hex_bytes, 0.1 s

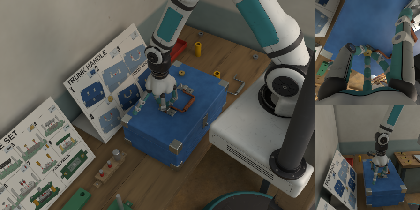R -37 1031 913, 0 100 0, 69 0 -73, 18, tips 0 -16 146, 99 -32 141, 11 14 146, -10 14 146, -102 -34 138. Base. Camera 1213, -4 75 66, 100 5 0

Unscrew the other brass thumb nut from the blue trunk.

800800800800800800FAE800800800800800800800800800800800800800800800800800800
